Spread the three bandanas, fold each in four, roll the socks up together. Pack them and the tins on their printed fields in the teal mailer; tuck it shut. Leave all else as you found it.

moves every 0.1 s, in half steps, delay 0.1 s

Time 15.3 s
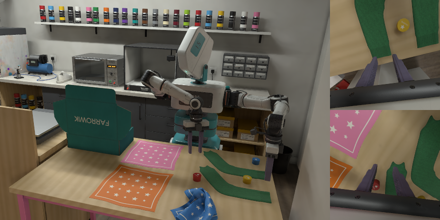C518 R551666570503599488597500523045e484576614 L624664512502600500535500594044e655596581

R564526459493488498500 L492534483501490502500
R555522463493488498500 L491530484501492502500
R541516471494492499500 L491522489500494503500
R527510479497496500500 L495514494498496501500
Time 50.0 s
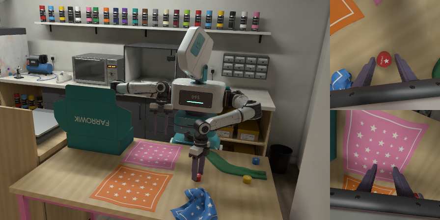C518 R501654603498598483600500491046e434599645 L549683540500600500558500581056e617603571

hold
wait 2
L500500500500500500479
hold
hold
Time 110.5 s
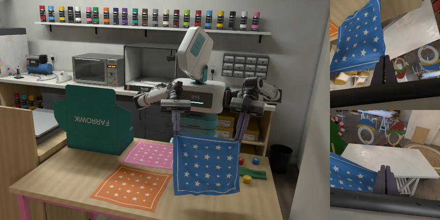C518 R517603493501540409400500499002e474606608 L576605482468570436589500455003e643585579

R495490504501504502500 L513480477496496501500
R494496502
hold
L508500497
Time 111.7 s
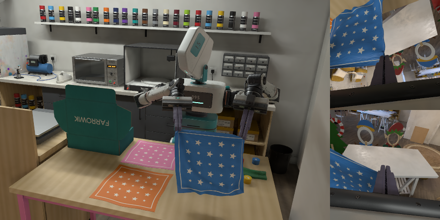C518 R518600494500541409400500500002e475605608 L577600478468567434590500456003e640584579

hold
hold
hold
hold
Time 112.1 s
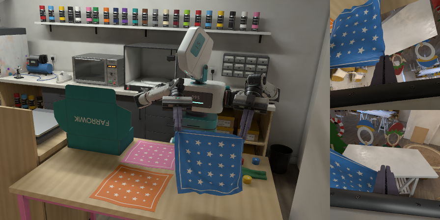C518 R518600494500541409400501500002e475605608 L577600478468567434590500456003e640584579

hold
hold
hold
hold
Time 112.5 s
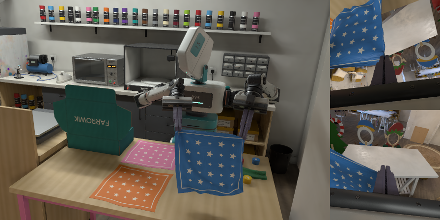C518 R518600494500541409400501500002e475605608 L577600478468567434590500456003e640584579

hold
hold
hold
hold
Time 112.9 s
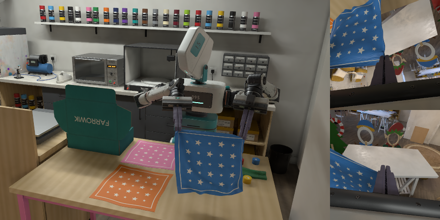C518 R518600494500541409400501500002e475605608 L577600478468567434590500456003e640584579

hold
hold
hold
hold
R488504491498504501500 L506504491497496500500
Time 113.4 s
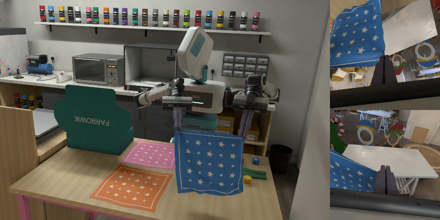C518 R518600494500541409400501500002e475605608 L577600478468567434590500456003e640584579

R487508483 L503508480496496501500
R485514474498506501500 L500512470493498500500
R483514465497506502500 L498514461491498502500
R484516459495506504500 L496518458490498503500
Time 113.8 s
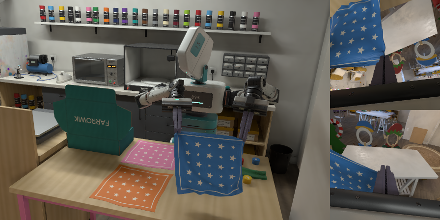C518 R517601491499539408400501502002e477605608 L576602474467565431590500457003e639585578

R483520458494508502500 L494520456490498503500
R485526461 L497526460491498504500
R487530470497506502500 L497530467492498503500
R491536484 L501536482
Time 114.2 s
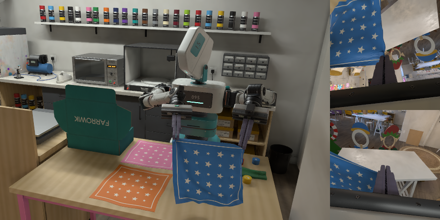C518 R515605482495536407400500505002e483606606 L574606466465559427590500457003e635589575

R493542500501504502500 L504542499
R499546518504502499500 L509544518502498499500
R503546533507502500500 L513544533503498498500
R507542545508502501500 L517542545508498497500
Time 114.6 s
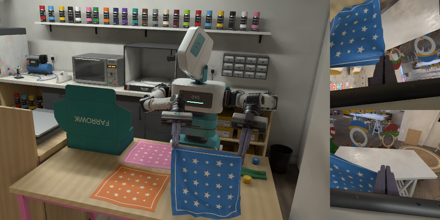C518 R516613482494536407400500507002e482611606 L574614465466558426590499457003e639593575

R509540554510502500500 L519540554509498496500
R510538556510502500500 L518536557509500496500
R510538556511502501500 L518536557509500496500
R511540557513502500500 L518538557509498496500
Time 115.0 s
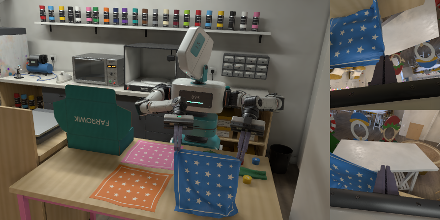C518 R519621492494542409400500507002e476616608 L577622476467563429591499458003e649595579

R511544557513500500500 L519542558509498496500e537498519
R510544556513500500500 L518544557511500494500
R510546556512502499500 L518544557511500494500
R510550556513502500500 L518548557511500494500
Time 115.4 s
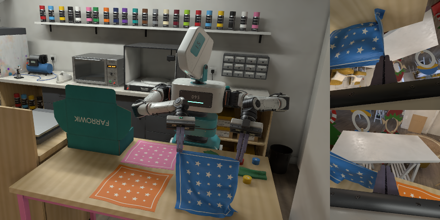C518 R522629505494549413400500507002e472619610 L581630488470568433591499458003e657595583

R511548554511502501500 L519548554511500494500
R511548554511502501500 L519548554511498494500
R510548553513502500500 L517548555512498496500
R510548553513502500500 L517548555510500497500
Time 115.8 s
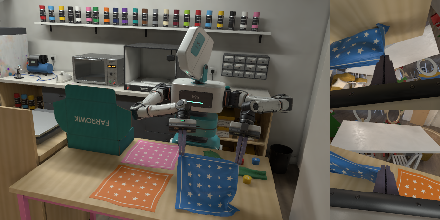C518 R525639516494555417400500507002e469624612 L584640500472574438591499458003e663597586

R510546553512500499500 L517546552509500496500
R510548553512500499500 L517546552511498494500
R509548551513502500500 L516548553511498494500
R510548550511502501500 L516548551511500494500
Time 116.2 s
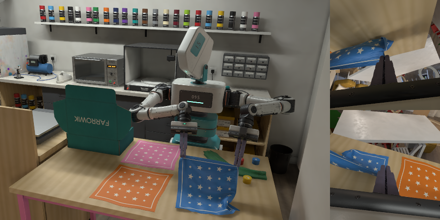C518 R529649528495562421400501507002e468628613 L587650511474579444591499458003e668600589

R511546547511500501500 L518548549511500494500
R510548546513500500500 L516548548509498496500
R508548544514502499500 L514546545509498496500
R508546544513502500500 L514546545509500496500
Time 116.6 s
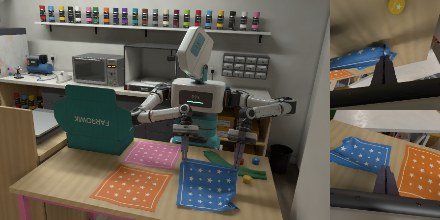C518 R531658538495568427400500507002e468633615 L590659522477583449591499458003e671603592

R508546544513500500500 L514548545509500496500e510506510
R510546543513500500500 L516546543509498496500e506502508
R509546541513502500500e496500501 L513542543509500496500
R509544541511502501500e493488498 L513542543509500496500
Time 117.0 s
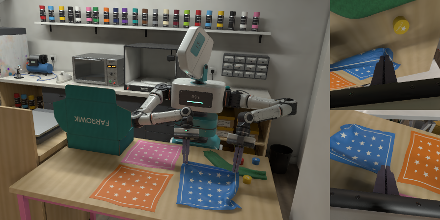C518 R534668547495574433400500507002e468637616 L592669531479587455591500458003e674604594

R508540540511500501500e500498500 L513542540509498496500
R508538540513500500500e502512503 L512538539506498495500
R507534535510500500500 L511532534506500495500
R505528529508500501500 L510528530
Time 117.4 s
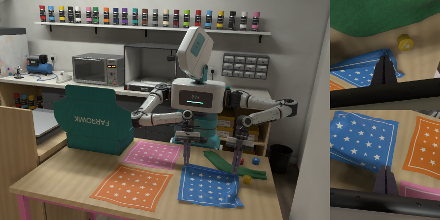C518 R536676556496579439400500507002e468637616 L595677539482590459591499458003e675606596

R504522525 L509524526504500499500
R505518519506502501500 L507518520503500498500
R501514512 L507512515
R498508507503500500500
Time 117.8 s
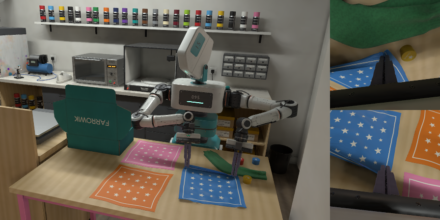C518 R538681561496581442400500507002e469639617 L596682544483591462591499458003e676607597

L502504506502498499500
L502502503
hold
R497500500 L503498500
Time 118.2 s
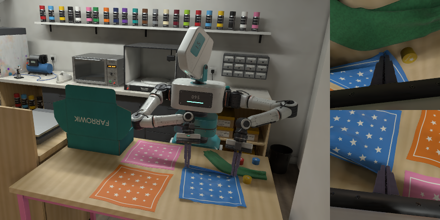C518 R538682561496582442400500507002e469640617 L596683545483591463591499458003e676608597

R495492494 L499490496500500500500
R492480486498500501500 L495478486498500501500
R491466474494500502500 L492464476496500501500
R488452464491500502500 L488450469494500502500
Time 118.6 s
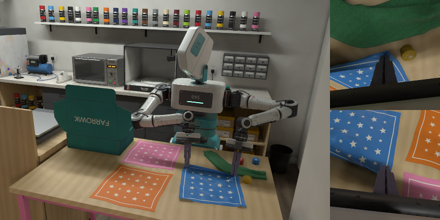C518 R537679560496581442400500507002e468639616 L596680543483591462591500458003e676607597

R486442458491500502500 L485438461492500503500
R485434454491500502500 L483432458491500504500
R485432451488500501500 L480428455491500504500
R485430451487500500500 L481428452491500504500
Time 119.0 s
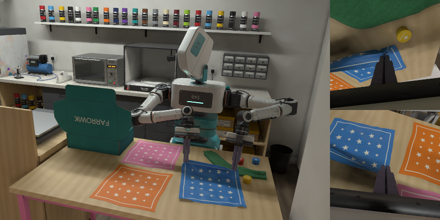C518 R535667551495577437400499507002e468632614 L592667535480588457591500457003e674604595

R484430447488500501500 L480428447489500506500
R483430442488500501500 L480430445488500504500e478474484
R485432438486500501500 L482430441488500504500
R481432436486500501500 L481430436489498506500
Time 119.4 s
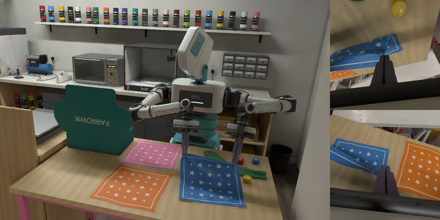C518 R531652539495572430400499507002e468625613 L588651524477584451590500457003e670599592

R482430433486498501500 L482430433489498506500
R482430433484500499500 L482430433488498504500
R482432433483500501500 L482430433488498504500
R483432432484500502500 L482430433486498505500
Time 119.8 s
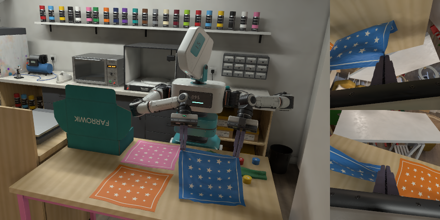C518 R527636525495564423400500507002e469618611 L584636509475579444591500458003e663595587

R483432432486500501500 L481432432486498505500
R482434433486500501500 L481436432486498505500
R482440433483500501500 L481442432486498505500e459480483
R481446432483500501500 L481450429486496505500
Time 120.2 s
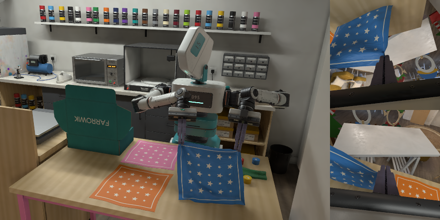C518 R523622510494555417400499507002e472611609 L580621494472573437591500459003e655591583

R481458432486500501500 L480460425486496505500
R481468432486500501500 L479472423486496505500
R483474432486500501500 L480480422485496507500
R483478435486500501500 L479482423485496507500
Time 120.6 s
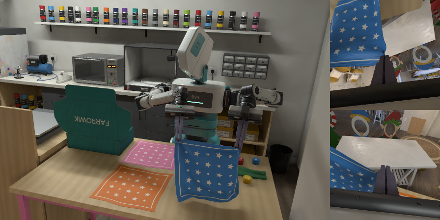C518 R519612495494546411400499507002e477608607 L575612478471566430592500462003e644589578

R485486441487500500500 L481490429486496505500
R485496451488500501500 L482498441488496504500
R490512467493500500500 L490514460
R499528486497500500500 L496526478496498501500
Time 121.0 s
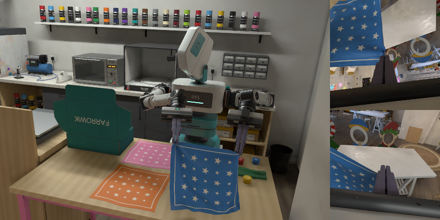C518 R515608482494538408400499506002e483606606 L571610463471558424593500464003e631591574

R503538508500500500500 L501536502499500498500
R507542525504500499500 L506544521503500498500
R509546541507500500500 L511544537506500495500
R513544553510500500500 L514544547508502494500
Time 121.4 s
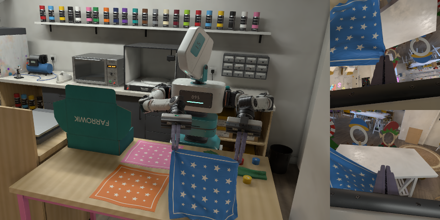C518 R516616482494538408400500506002e481611606 L571617462471558423594499465003e633594574

R516544561512500499500 L517542555510504493500
R517544562513502500500 L518542559511504491500
R517546562513502500500 L516544561511506489500
R515546562513500500500 L515546559510508487500
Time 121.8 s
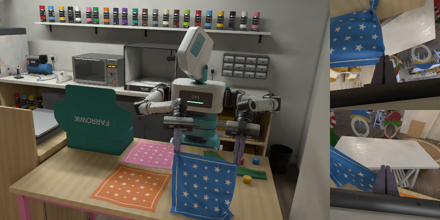C518 R519625495494544411400499506002e474617609 L574627474473564428593496462003e643595576

R516548561513500497500 L515548559509510486500e534498514
R516550561513500497500 L517548558508510484500
R516552561513500500500 L517548558508512481500
R515552559513502500500e486512508 L515552556508512481500
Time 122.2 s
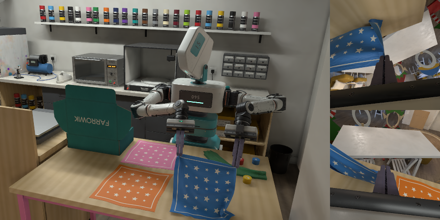C518 R523636509495552415400500506002e470621611 L577637487476571434589489456003e651595580

R517550558513502500500e490514507 L515552556508512481500
R515550559514500499500e495520506 L517552558507514480500
R515550559514500499500e493520508 L515550556505514481500
R515550556513500500500 L516550553504514482500
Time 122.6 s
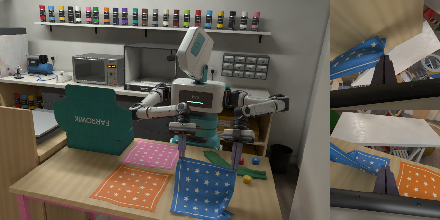C518 R526647522495560420400499506002e467625613 L581648500481577440582479446003e657597582

R514550555513500500500 L516550551501518482500
R513548553514500499500 L513550550501520482500
R513548550514502499500 L512548549498522481500
R512548549513502500500 L514546547497522482500
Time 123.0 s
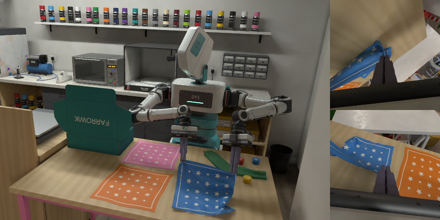C518 R530658534495568426400499506002e466630614 L584659511484580443570469436003e662599585

R515548549513500500500 L515548546495522484500
R512546549514500499500 L514548545495524484500
R511546547514500499500 L511546544495524484500
R510544546513500500500 L510544543495522484500
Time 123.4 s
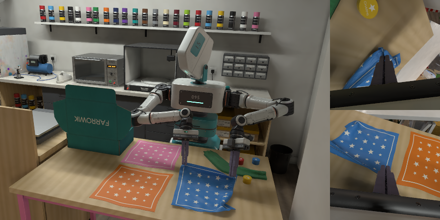C518 R533669545496574433400500506002e467635616 L587670522484580443553458426003e667603588

R510542543510502500500 L513542540498520484500
R511536537510502500500 L512536536500516487500
R509530531510500500500 L512530531500512490500
R505524526508500501500 L508524524501510492500e502500503
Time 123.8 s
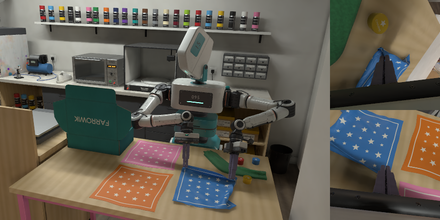C518 R535678554496580440400500507002e468639617 L590679531484581443536451421003e670606591

R502516519506500501500 L506518518502506493500
R503510513504500499500 L504510512502504496500
R502506506
L503504500
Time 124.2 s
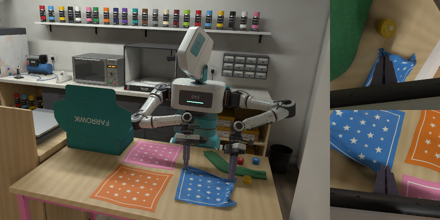C518 R536682559496582443400500506002e468641618 L591683535484582445529450418003e671606592

hold
hold
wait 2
R497500500500500500522 L503500498502498499522
hold
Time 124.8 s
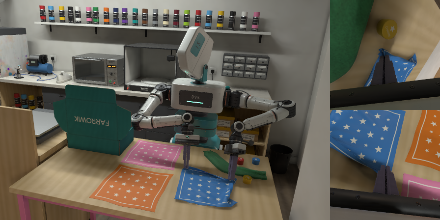C518 R537682559496582444400500506002e468641618 L591683536484582445529451418003e671606592

hold
hold
R502498499 L498504501500500500500
hold
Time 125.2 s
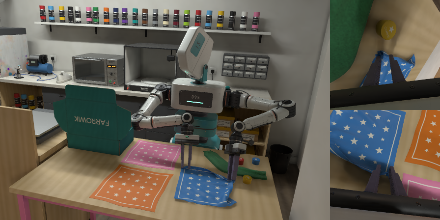C518 R536682559496583444400500506024e468641618 L591683535485582445529451418024e671606592

hold
hold
R501498504 L502502506
R503496510498500501503 L504500512503500500503
R505494516e498490497 L506498521503498500500
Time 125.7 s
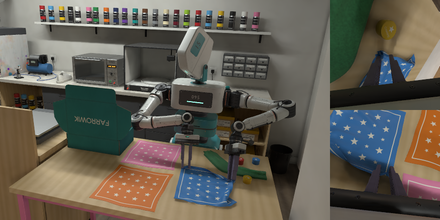C518 R536682559496582444400500506024e468641618 L591682536485582445529450418024e671606592

R507492522499500498504e496484495 L507492525502496503504
R504488525499500498500e494482495 L508486524504492505500
R503486520e495480494 L510484523506490505500
R501482514498500501500e497476492 L508482517509486508500
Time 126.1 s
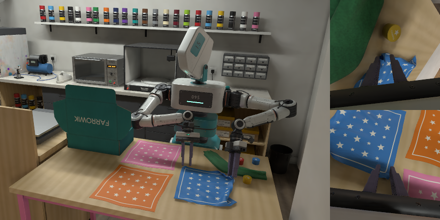C518 R538680564496582442400500506028e467639617 L593681541485583446533453418028e674606594

R500478513e497474492 L507480512510482510500
R499476508e497474492 L506478508511478511500
R496474505498500501500e497472492 L505476506513476513500
R496474505497500500500e495470494 L505478506514476512500
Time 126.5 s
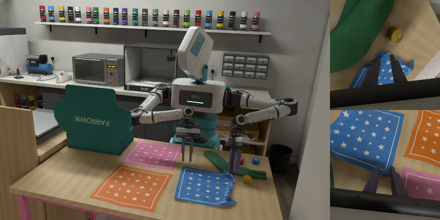C518 R538675567496581442400500506028e467633615 L595676544486586450546461420028e676604597

R499474506e494470495 L505478506514478512500
R498476504e496470495 L504478505513478513500
R498476504498500501500e498470494 L505478506513478513500
R498474507e496470495 L505476506513478513500
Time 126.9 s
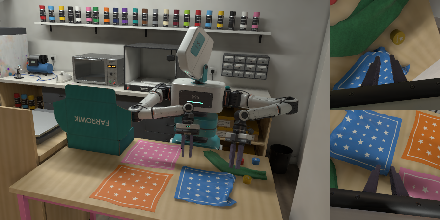C518 R537669568496580440400500506028e465626614 L596671545485589457563475427028e677603598

R498472507497500500500e498470497 L504474505513476513500
R498474504e496474498 L505478506514476512500
R498478504e499482498 L504478505514478512500
R498478504e502490499 L504480505511480511500
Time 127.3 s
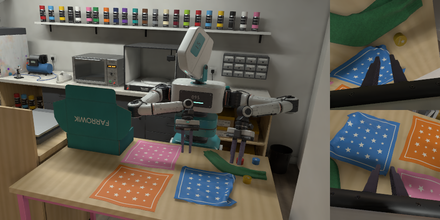C518 R537664569496579439400500506028e465620613 L597666547484591463577489438028e678602599

R499480506498500501500e499492498 L502484506509484508500
R500486503e499484498 L502486503508488507500
R498490501e502482499 L501490502506492505500
Re500490500 L501496502502496503500
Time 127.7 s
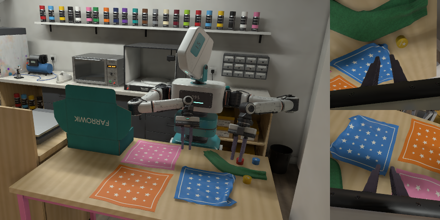C518 R536659570496579438400500506028e465617613 L597662548481593468585499447028e678601600

L500500500
L500502500
hold
L499500498
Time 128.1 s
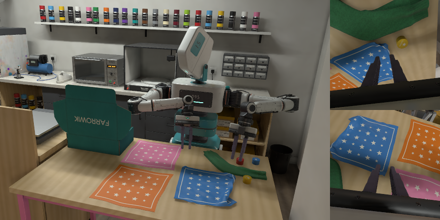C518 R536659570496579439400499506028e464616613 L597662548481593468586501449028e679601601

L499500488500498500500
L497498477502498499507
L495496461503498498500
L491496446503496498514
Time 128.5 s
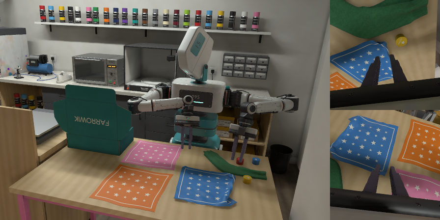C518 R536659570496579439400499506028e464616613 L597661544481593469586501450028e677600599

L490496437503496498500
L489494430503494498507
L490494424503494498500
L490494424503496498507
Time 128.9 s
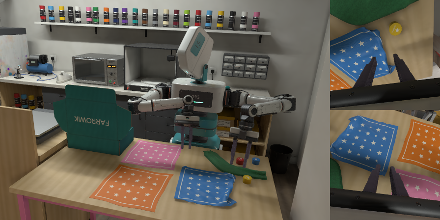C518 R536659570496579439400499506028e465616613 L595660530484595472588501453049e669598591

L490494427503496498500e448488465
L488494426502494499506e443486465
L488492426502494499500
L491494429503494498507
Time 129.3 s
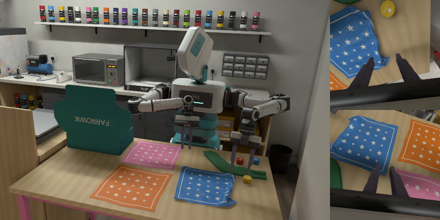C518 R536659570496579438400499506028e465616613 L592659513487596474590501456062e657596583

L492496433502494496500
L493496442500496497500
L496494455499496498500
L497496470
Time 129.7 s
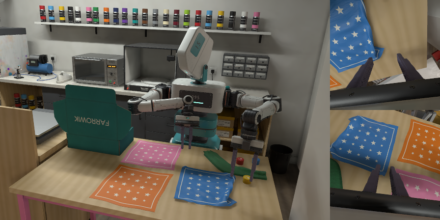C518 R536659570496579439400499506028e465616613 L590658500489597476591500459069e644596576

L498500484500500500500
L499500496500500500500
hold
hold
